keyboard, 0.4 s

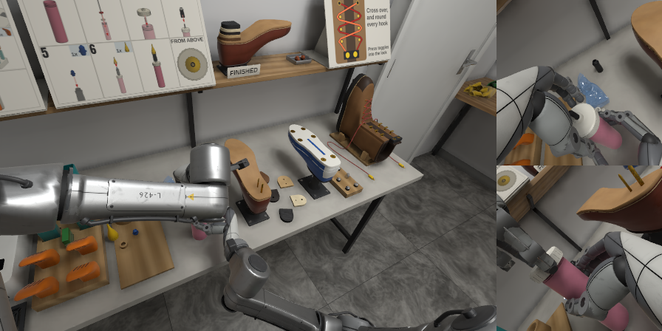R -96 603 455, -91 13 40, 40 1 92, 40, tips 13 19 134, 25 74 136, 6 75 135, -11 76 131. L -101 536 454, 2 100 0, 63 -1 -78, 63, tips 12 -11 134, 25 -91 135, 7 -90 136, -11 -44 71. Base. Camera 713, 5 67 74, 100 -7 0

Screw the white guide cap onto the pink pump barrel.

R> x15 ring 0 1 1 L> w1 q31 x4 thumb 1 -3 0 index 0 3 0 middle 0 4 0
